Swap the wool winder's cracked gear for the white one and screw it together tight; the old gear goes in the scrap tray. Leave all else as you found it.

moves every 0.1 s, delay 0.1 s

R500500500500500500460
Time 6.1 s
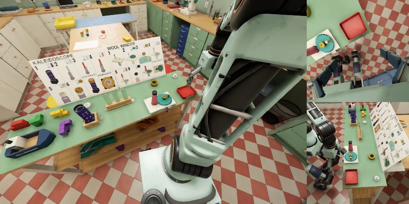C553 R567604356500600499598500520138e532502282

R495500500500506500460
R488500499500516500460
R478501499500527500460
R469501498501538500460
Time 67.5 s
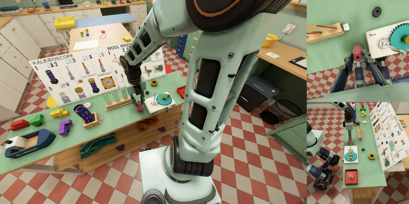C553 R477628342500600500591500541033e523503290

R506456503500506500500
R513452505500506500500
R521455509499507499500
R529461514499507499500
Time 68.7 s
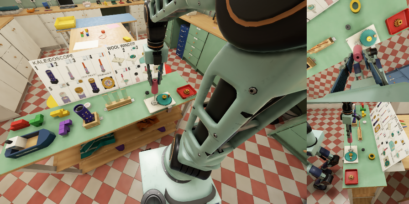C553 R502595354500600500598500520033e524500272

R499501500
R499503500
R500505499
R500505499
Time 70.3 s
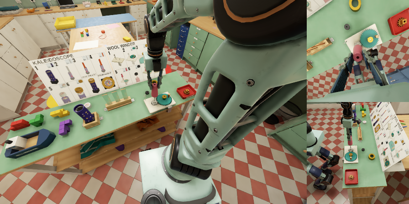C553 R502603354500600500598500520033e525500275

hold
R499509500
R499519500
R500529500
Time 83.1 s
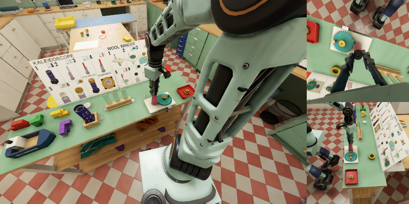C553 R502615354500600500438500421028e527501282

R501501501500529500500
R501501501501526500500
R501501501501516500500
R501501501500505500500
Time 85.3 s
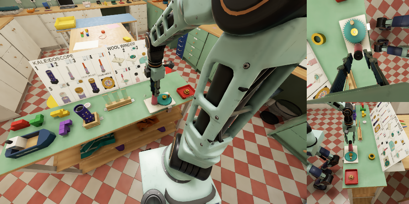C553 R502615354500600500554500416040e527501282

R500500500500443500500
R499500500500443500500
R500501500500444499500
R500501499500444499500
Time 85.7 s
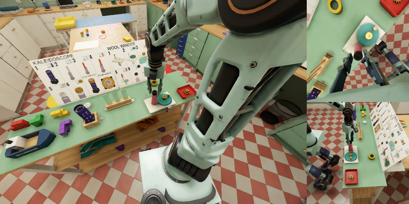C553 R502615354500600500599500488040e529501282

R501500500500444500500
R500499500500442500500e508501504
R500500500500443499500
R500500500500443499500
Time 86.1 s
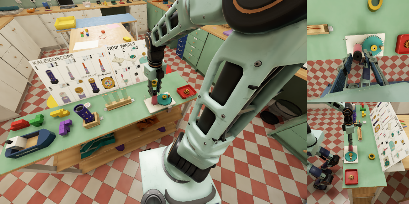C553 R502615354500600500574500567040e531502283

R500500500500444499500
R500500500500443500500e511502504
R500500500500442500500
R500500500500444499500
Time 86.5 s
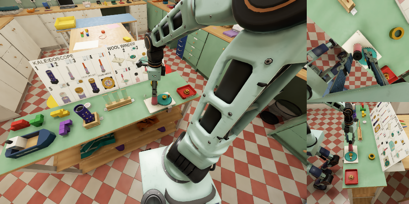C553 R502615354500600500495500600040e535502285

R500500499500443499500e519505508
R500500500500444500500
R501500500500444500500
R500500500500442499500
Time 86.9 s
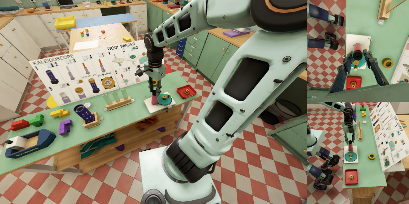C553 R502615354500600500422500563040e543505288

R500500500500443499500
R500500500500443500500
R500500500500443500500
R500500500500447500481
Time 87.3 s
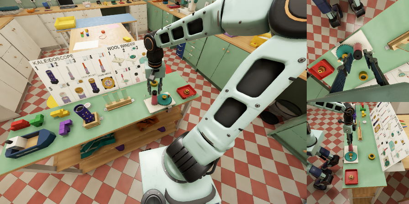C553 R502615354500600500402500480040e557511295

R500500500500466500500e521518515
R500500500500487500500
Re504505505
hold
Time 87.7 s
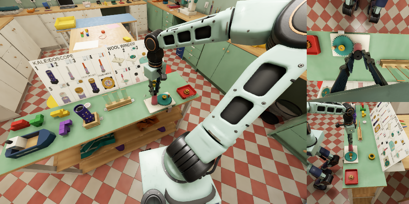C553 R501615354500600500425500433029e566518300

hold
hold
R500500501500500500504
hold
hold
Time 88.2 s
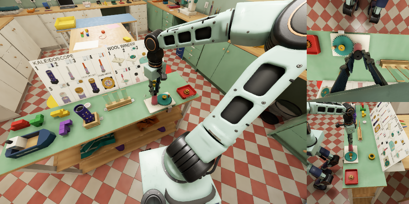C553 R501615354500600500426500433028e567518301

R500500501500525500500e498499499
R500501501500549500500
R500501500500557500500
R500501500500557500500
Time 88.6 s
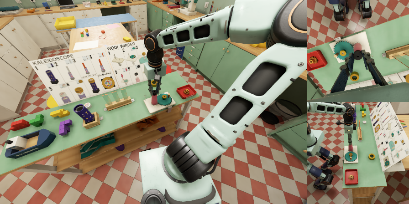C553 R501615354500600500404500473028e564516300

R500501500500558500500
R500501500500558500500e462480480
R500501500500557500500
R500501500500557500500
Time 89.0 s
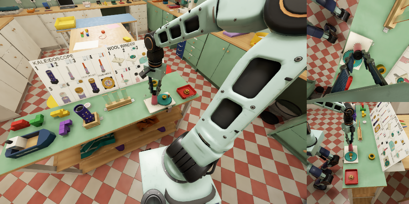C553 R502615354500600500418500558028e550507291

R500501501500557500500
R500501501500558500500
R500501501500557500500
R500501501500557500500
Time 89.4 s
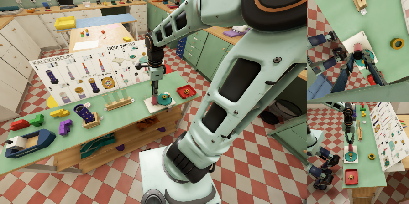C553 R502615354500600500492500600028e538503286

R500501501500557500500
R500501501500557500500
R500501501500558500500
R500501501500556500500
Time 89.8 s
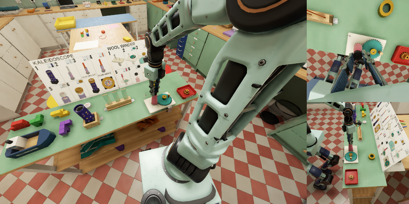C553 R502615354500600500571500570028e532502284

R500501501500557500500
R500501501500557500500e499500499
R500501501501556501500
R501501501501557501500
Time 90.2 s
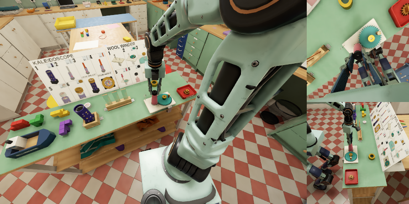C553 R502615354500600500600500490028e530502283

R500501501500556500500
R501501501500558501500
R501501501500558501500
R501501501500558500500
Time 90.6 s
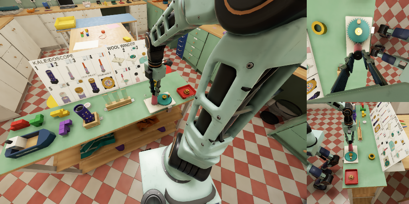C553 R502615354500600500558500418028e528501282

R501501501500558500500
R501501501500557500500
R501501501500557500500
R501501501500558500500
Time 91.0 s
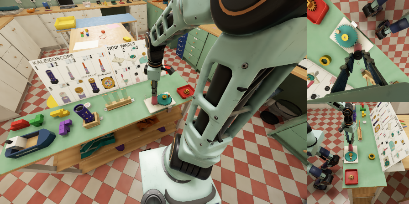C553 R502615354500600499475499403028e527501282

R501501501500558500500
R501501501500552500500
R501501501500532500500
R501501501500511500500
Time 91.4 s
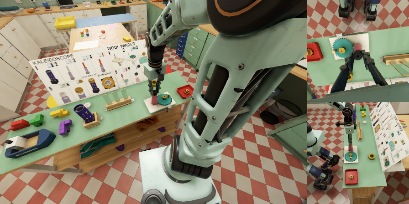C553 R502615354500600500413500451028e526501282

hold
hold
R500500500500500500500
hold
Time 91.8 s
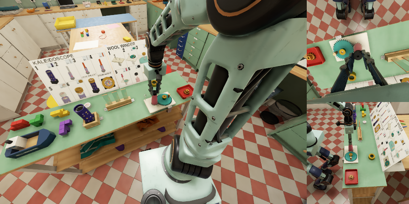C553 R502615354500600500410500455028e526501282

hold
hold
R501500501500498500512
R501501501500493500500
R500501500500474500500
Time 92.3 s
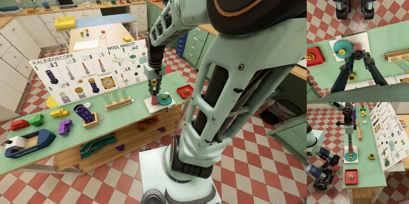C553 R502615354500600500411500455031e526501281

R500500499500454500500
R500500500500445500500
R500500500500443500500
R500500500500443499500
